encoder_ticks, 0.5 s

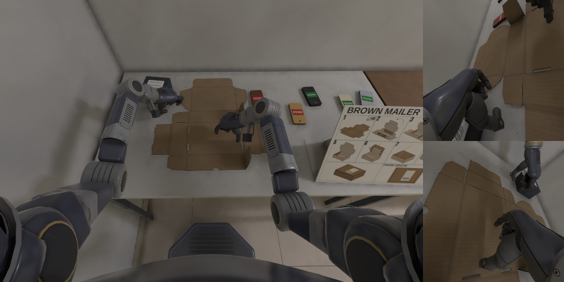R joints -1 25 -5 72 35 -78 -62, 516 -66 25, 0 1 -100, 41 91 1, 55, tips 15 -1 124, 15 95 125, 6 43 75, -10 40 66, -22 39 60. L joints 18 42 -23 51 46 -61 -65, 648 177 44, 17 4 -98, -58 81 -7, 28, tips 16 -17 107, 16 -76 108, 6 -44 74, -10 -41 66, -21 -39 60. Torso joints 617. Base. Head 0 59. Camera 102 1 682, 51 0 -86, 0 -100 0
2035,2327,1990,2872,2444,1159,1348,55,15,-1,124,15,95,125,6,43,75,-10,40,66,-22,39,60,2248,2524,1787,2629,2575,1353,1304,28,16,-17,107,16,-76,108,6,-44,74,-10,-41,66,-21,-39,60,617,0,0,2048,2048,2722

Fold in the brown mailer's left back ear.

2035,2323,1992,2831,2451,1197,1321,55,15,-1,124,15,94,125,6,43,75,-10,40,66,-22,39,60,2233,2516,1794,2565,2592,1411,1255,28,16,-17,107,16,-76,108,6,-44,74,-10,-41,65,-21,-39,60,617,0,0,2048,2048,2721
